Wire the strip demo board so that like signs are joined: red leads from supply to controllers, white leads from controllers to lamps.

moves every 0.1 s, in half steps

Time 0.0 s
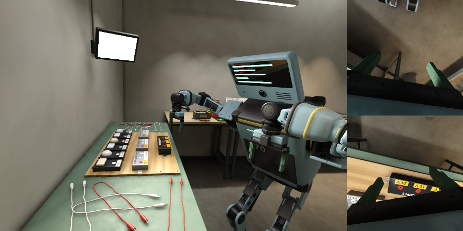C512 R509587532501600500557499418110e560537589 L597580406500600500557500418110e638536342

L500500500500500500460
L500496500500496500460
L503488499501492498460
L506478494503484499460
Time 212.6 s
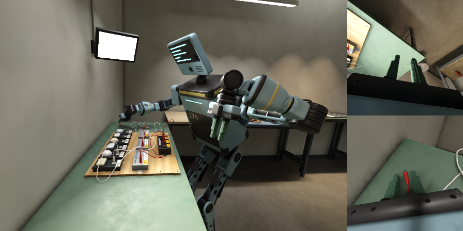C512 R382605634441564549565500576027e479563647 L543553399483598489555500416027e623528400

R481542515
R489536509
R495526503
R499516502501500498500
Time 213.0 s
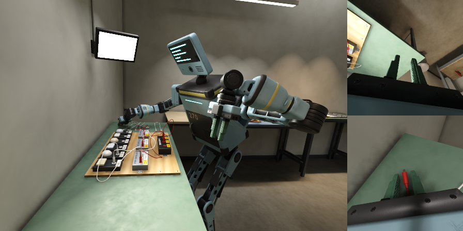C512 R379613636441564549565500576027e479567645 L543553399483598489555500416027e623528400

R500506500
hold
R500506500500500500500
hold
hold
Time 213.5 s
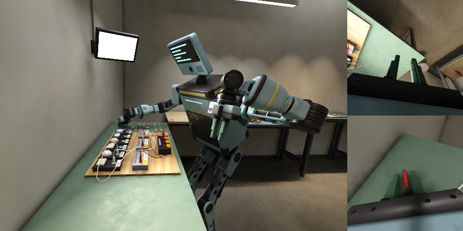C512 R379613636441564550565500576027e479567645 L543553399483598489555500416027e623528400

R500506500499500497474
hold
R499506502500500500500
hold
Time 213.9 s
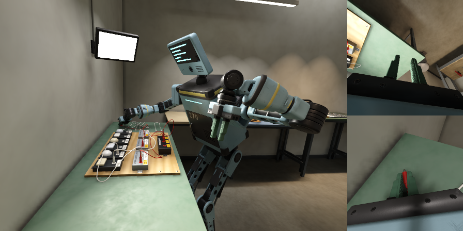C512 R379612635441564550564500576011e478567645 L543553399483598489555500416027e623528400

hold
hold
R501494503
R501480503
R501450498e497480510
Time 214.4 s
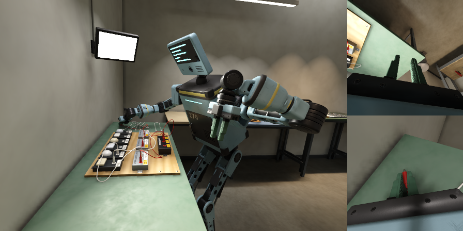C512 R379612636441564550565500576011e479566645 L543553399483598489555500416027e623528400

R504426493499500497500e496468513
R512398483496500494500e491452516
R522382471491500489500e489444515
R535384457485500482500
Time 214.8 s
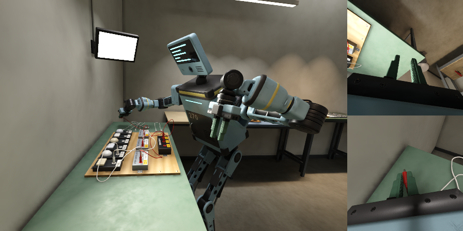C512 R381591632444568547564500576011e477557648 L543553399483598489555500416027e623528399

R546392441481500479500
R559408427480498477500
R563422419480498477500e477426499
R549450438487498481500e483418501
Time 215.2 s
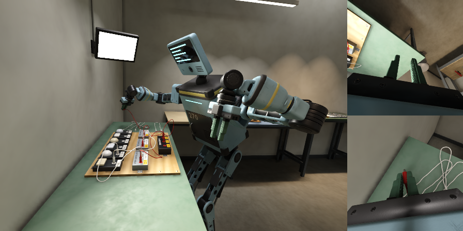C512 R391572620453580538564501577011e472544649 L543553399483598489555500416027e623528399

R530476465493500489500e496436505
R520492483494502494500e502446507
R516490482494500494500e504438506
R516490476496500494500e498446499
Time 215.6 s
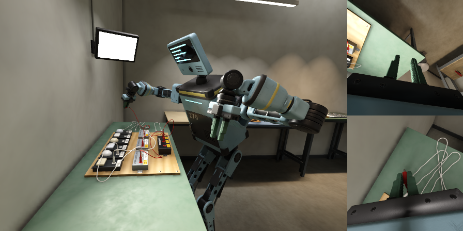C512 R398567612461586533564500577011e472530650 L543553399483598489555500416027e623528399

R515490473496500494500e497466497
R516492478496500494500e497474495
R515490480496500494500
R515490480496498494500
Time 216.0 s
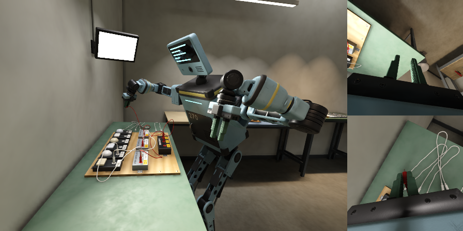C512 R401565608464588531564500577011e472523649 L543553399483598489555500416027e623528399

R517490478496498494500
R535482455491500489500
R563474419483500480500
R584472395478498476500
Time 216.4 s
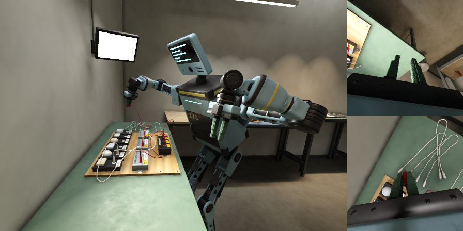C512 R408561600470592526564500577011e471514646 L543553399483598489555500416027e623528399

R590476388479498474500
R590484388479498472500
R590488388479498474500
R590492388479498474500e480460458
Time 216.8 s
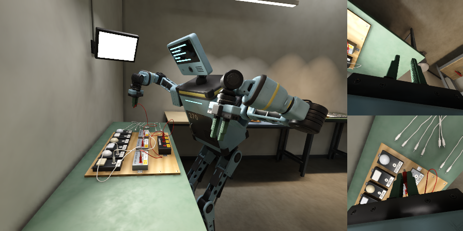C512 R429557574489599509563500578011e469500638 L543553399483598489555500416027e623528399

R593494387477500474500e475470452
R591498386478500472500e476470450
R591502386479498472500e476468444
R593506387479498474500
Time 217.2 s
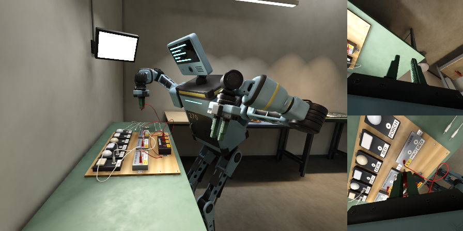C512 R446556553506600496562499578011e463492626 L543553399483598489555500416027e623528399

R593508387477498474500
R591512386477500474500
R590518388478500472500
R590528390478498472500e457514423
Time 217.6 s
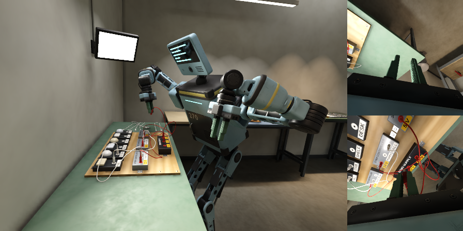C512 R468558526527594480562499579011e457488611 L543553399483598489555500416027e623528399

R587534391478498472500e448538427
R583548396478500472500e440570424
R577562403476500471500e442586425
R563574419478500476500e452590434
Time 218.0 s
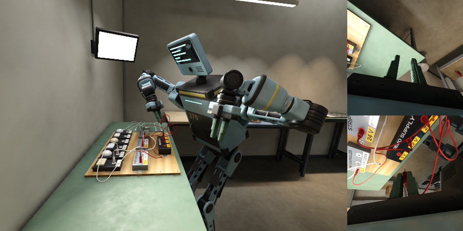C512 R486569504545583467560499580011e446500594 L543553399483598489555500416027e623528399

R547584439485500482500e465582438
R529586461491500489500
R513576479
R505558491
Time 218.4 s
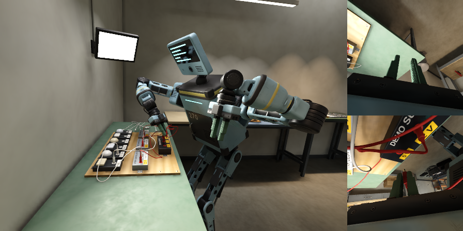C512 R493586495552576462560499580011e440514582 L543553399483598489555500416027e623528400

R501536496
R500518500
hold
hold
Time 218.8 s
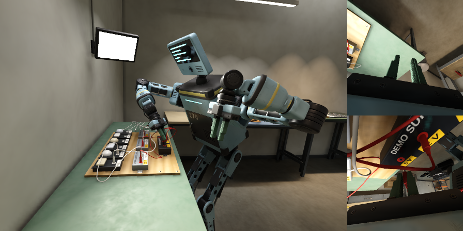C512 R494591494552576461560499580011e440516580 L543553399483598489555500416027e623528400

hold
hold
hold
hold
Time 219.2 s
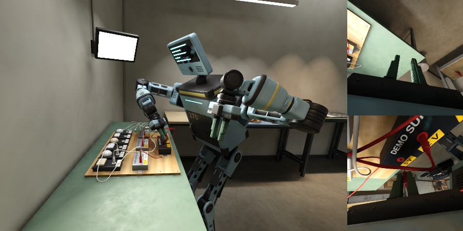C512 R494591494552576461560499580011e440516580 L543553399483598489555500416027e623528400

hold
R493504502
R488508505
R488512505
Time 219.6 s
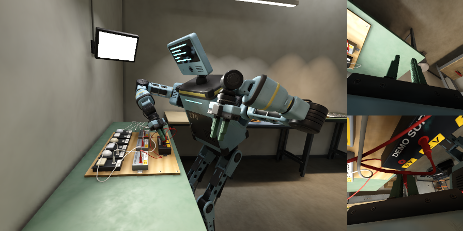C512 R492592495552576462560499580011e440517581 L543553399483598489555500416027e623528400

R491514503
R493516502
R497518501
R500516500
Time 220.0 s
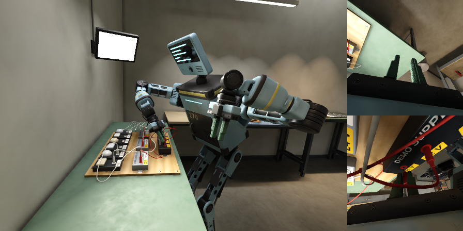C512 R491595496552576462560499580011e439519582 L543553399483598489555500416027e623528400

R501514498
R498514499
R497512501
R497508501
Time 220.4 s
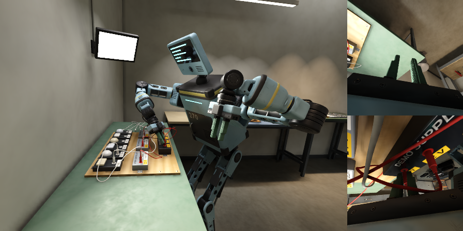C512 R491597495552576461560499580011e439521581 L543553399483598489555500416027e623528400

hold
R498508499501502503500
hold
hold
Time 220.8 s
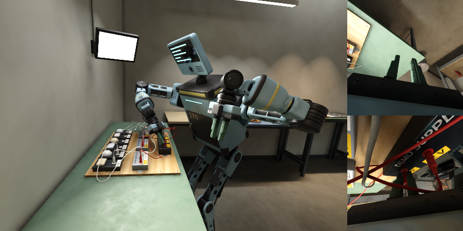C512 R491597495552576461561500580011e439521581 L543553399483598489555500416027e623528400

R497512501
R497520501
R497526501
R498528499
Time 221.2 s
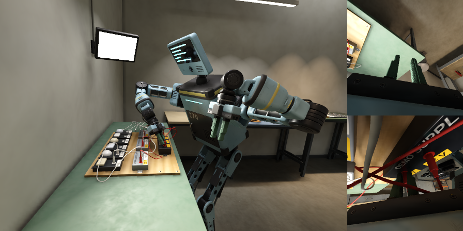C512 R491599495552575460561500580011e439522581 L543553399483598489555500416027e623528400

R497524501
hold
hold
R497516501
R497510501
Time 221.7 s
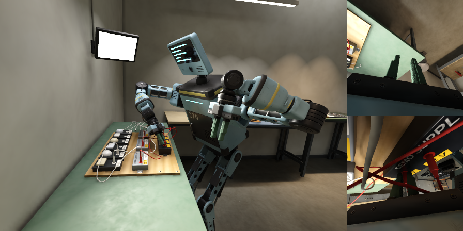C512 R491599495553575460561500580011e439523582 L543553399483598489555500416027e623528400

R497504501
R497498501
R497496501
hold
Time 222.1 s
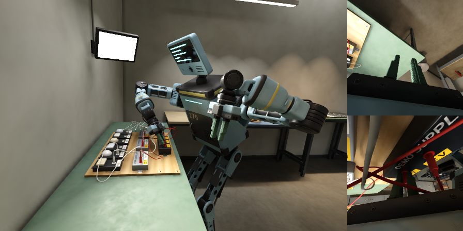C512 R491599495552576461561500579011e439521581 L543553399483598489555500416027e623528400

hold
R500500500
hold
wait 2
R499500502500500500516
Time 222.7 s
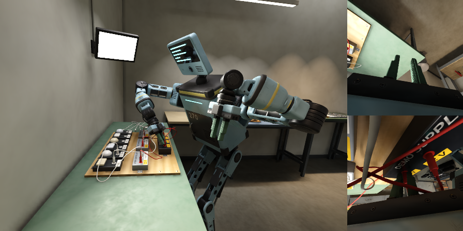C512 R491599495551576461561500579011e439521580 L543553399483598489555500416027e623528400

hold
hold
hold
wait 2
R494490504
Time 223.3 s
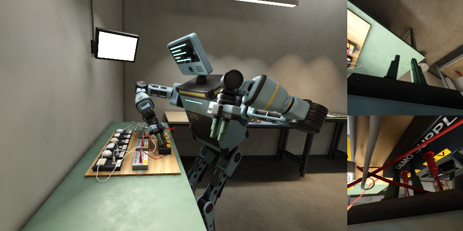C512 R491599495551576461561500579027e439521581 L543553399483598489555500416027e623528400

R486474510
R476452517
R470434522
R467412523
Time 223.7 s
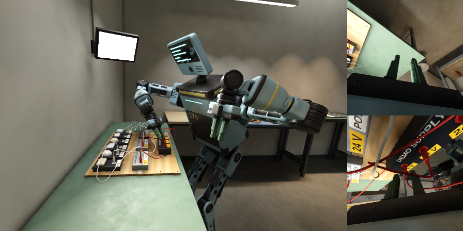C512 R487589499551576461561500579027e440518589 L543553399483598489555500416027e623528400

R470398522
R480406517
R488426511
R492450506
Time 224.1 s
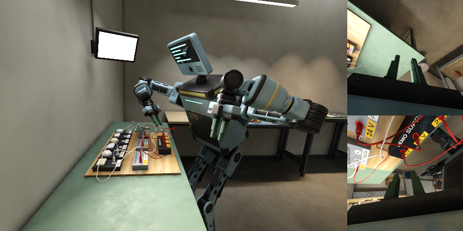C512 R482572502551576461561500579027e443511598 L543553399483598489555500416027e623528400

R495470503
R498486499
R500496500
hold
hold
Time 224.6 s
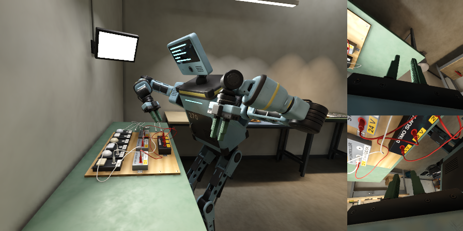C512 R481566503551576461561500579027e443509599 L543553399483598489555500416027e623528400

hold
B498495500
B494487500
B491479499
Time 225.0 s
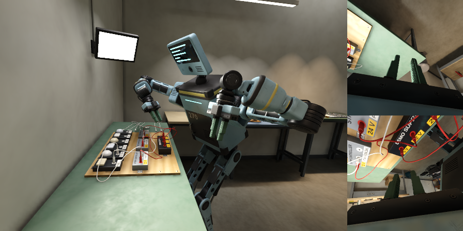C512 R481566506551576461561499579027e443509602 L543554402483598489555500416027e623528402

B488473499
B488472499
B490476499
B493484499
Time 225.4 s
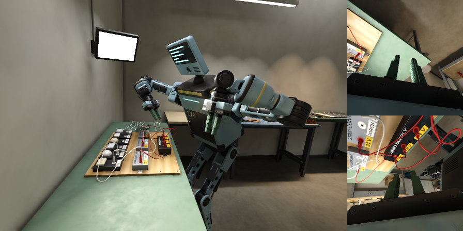C512 R479566518551576461561500579027e441509614 L540553414483598489554500416027e621528414

B497493500
hold
hold
hold
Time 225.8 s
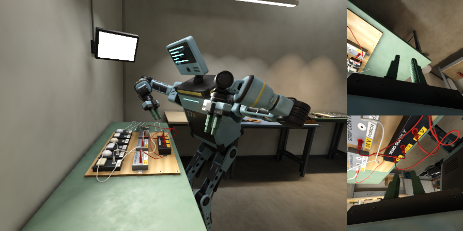C512 R479566519551576461561500579027e441509616 L540553415483598489554500416027e621528416

hold
hold
hold
hold
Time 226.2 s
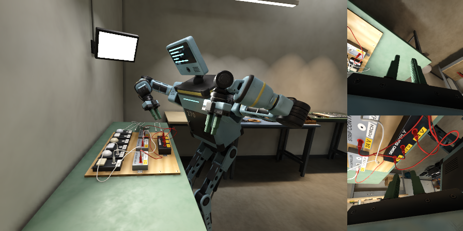C512 R479566519551576461561500579027e441509616 L540553415483598489554500416027e621528416

R496500507503502503500
R488500519504506506500
R476502543507508511500
R464502568509508511500
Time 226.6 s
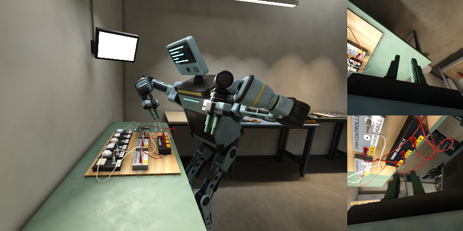C512 R476566524547580462564500577027e443508620 L540553415483598489554500416027e621528416

R447500594511510512500
R436500614512510514500
R433500625514510515500
R432502627513510512500
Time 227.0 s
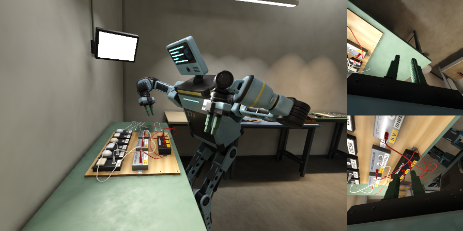C512 R464566547536587465569500572027e452511642 L540553415483598489554500416027e621528416

R433502625512510510500
R432502627513508511500
R432500627513508511500
R433500625512508510500
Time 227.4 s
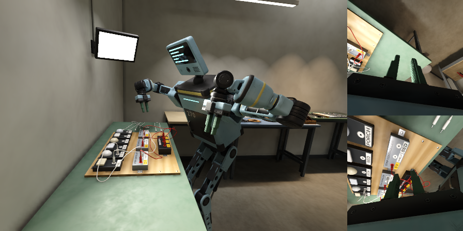C512 R448566577526592471575500567027e464523661 L540553415483598489554500416027e621528416

R432502627512508510500
R434504628514508509500
R434504628514508509500
R433504625512508510500e531532520
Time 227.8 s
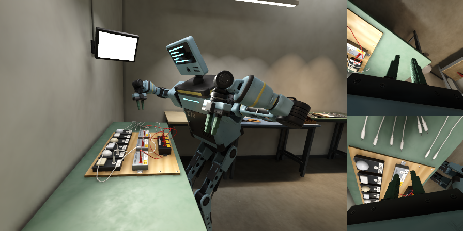C512 R434567604518595477578500562027e474535669 L540553415483598489554500416027e621528416

R432506627512508508500
R434510628514508509500
R434512628514508509500
R432514627514510509500
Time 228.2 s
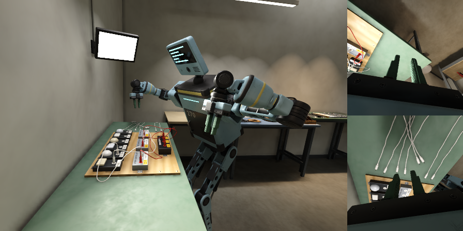C512 R420569631512598484582500557027e479540671 L540553415483598489554500416027e621528416

R433520625514510509500
R433528624513508511500
R436538620513508511500
R440552615516510509500
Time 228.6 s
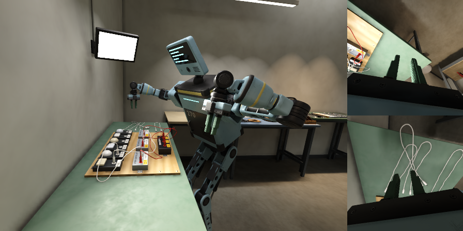C512 R408575654505599491585500552027e478540671 L540553415483598489554500416027e621528416

R448570597516508509500
R460582573512506508500
R473578546509504505500
R484568524505502504500
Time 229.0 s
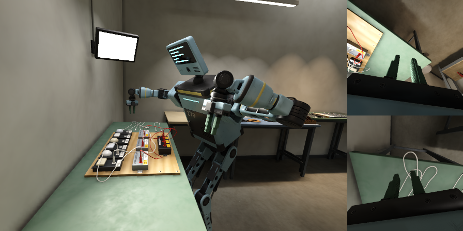C512 R399593670501600499588499548027e476538670 L540553415483598489554500416027e621528416

R491548508
R497530503
R497512501
R500504500
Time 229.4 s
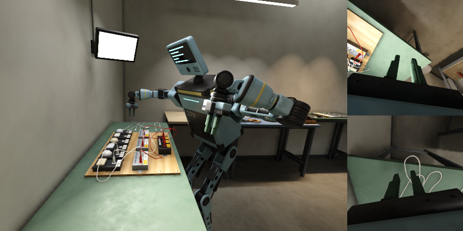C512 R399599671500600499588500548027e476538670 L540553415483598489554500416027e621528416

hold
R500500500
R500502500500502500494
R501510496502504501500e499496502
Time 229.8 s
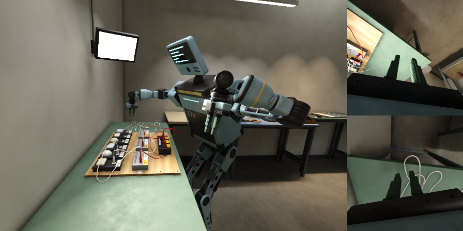C512 R399599671500600500588500547021e476538670 L540553415483598489554500416027e621528416

R503522490502504501500e503494503
R502542488500506500500
R502556488500508500500
R501552492
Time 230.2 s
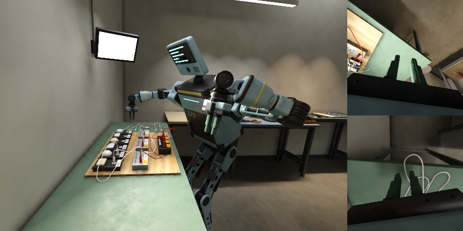C512 R400607669500600500590500543021e475537669 L540553415483598489554500416027e621528416

R502542494500502500500
R501528498
R500518500
hold
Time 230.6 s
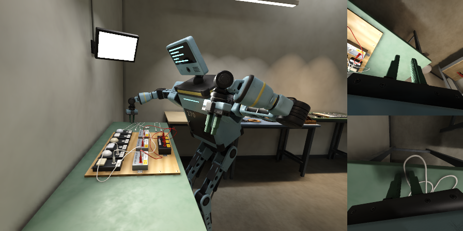C512 R400614668500600501591500542021e473536668 L540553415483598489554500416027e621528416

hold
hold
R500502500
R500506500
R500508500
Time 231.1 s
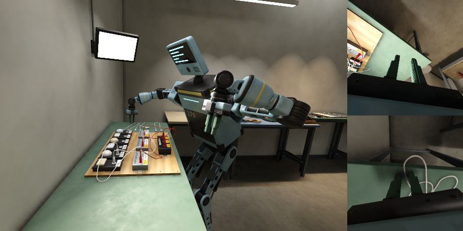C512 R400614668500600500591500542021e473536668 L540553415483598489554500416027e621528416

R500500500
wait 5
R500502500
hold
hold
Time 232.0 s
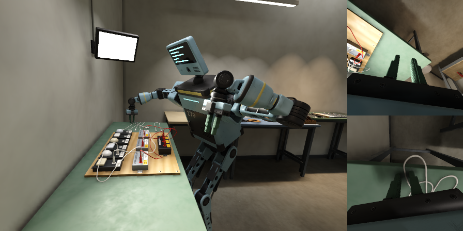C512 R400614668500600500591500542021e473536668 L540553415483598489554500416027e621528416

R500502500500500500479
hold
hold
hold
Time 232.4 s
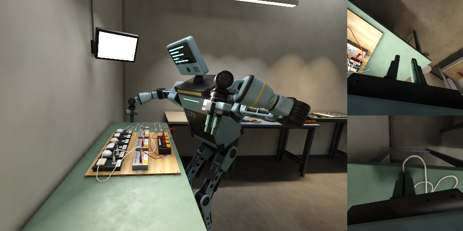C512 R400614668500600500591500542002e473536668 L540553415483598489554500416027e621528416

hold
hold
R499492502
R498478506499500502500
R498454512
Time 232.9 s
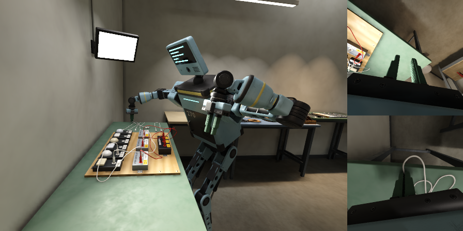C512 R400612669500600500591500542002e474537669 L540553415483598489554500416027e621528416

R498430520
R495404530504502501500
R492384539510504503500
R491378549513506504500
